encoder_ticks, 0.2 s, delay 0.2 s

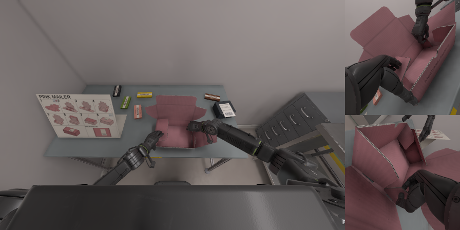R joints 27 41 -62 91 57 -31 -52, 469 -127 49, 38 -6 -92, 14 99 0, 0, tips 14 30 90, 16 42 91, 5 38 53, -9 36 47, -18 35 43. L joints -13 33 -38 116 -12 -31 34, 372 85 88, 31 -16 -93, -83 44 -35, 81, tips 13 11 103, 17 -91 103, 3 -90 105, -11 -90 103, -23 -85 87. Torso joints 928. Base. Head 0 56. Camera 122 1 736, 56 0 -83, 0 -100 0
2354,2519,1339,3085,2702,1692,1453,0,14,30,90,16,42,91,5,38,53,-9,36,47,-18,35,43,1898,2423,1620,3372,1913,1690,2432,81,13,11,103,17,-91,103,3,-90,105,-11,-90,103,-23,-85,87,928,0,0,2048,2048,2684

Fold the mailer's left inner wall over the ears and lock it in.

2355,2518,1338,3080,2705,1694,1449,0,18,45,83,20,27,78,5,38,53,-9,35,47,-18,35,43,1867,2379,1645,3360,1857,1709,2444,65,13,-1,104,18,-76,105,3,-78,105,-11,-79,102,-23,-80,90,927,0,0,2048,2048,2684
